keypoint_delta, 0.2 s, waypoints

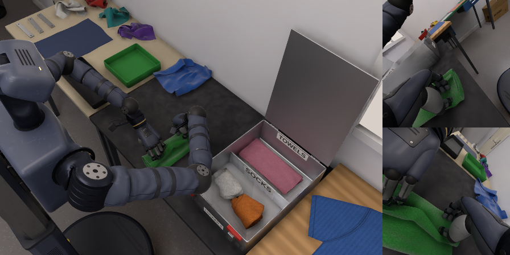R -58 1238 918, 6 100 -6, -62 8 78, 20, tips 15 29 124, 21 63 125, 4 64 124, -14 67 122, -28 72 110. L -180 1239 816, 10 99 -11, -65 14 75, 17, tips 15 -34 123, 21 -65 125, 3 -67 125, -13 -66 122, -29 -69 110. Base. Camera 2062, -1 79 61, 100 1 0

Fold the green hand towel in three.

R504502496513499481478501524t500486500i500515499m500514500r502510499l501503500 L505501495472503532515499482t501522501i499487499m501489500r501494499l501495499 B500500500
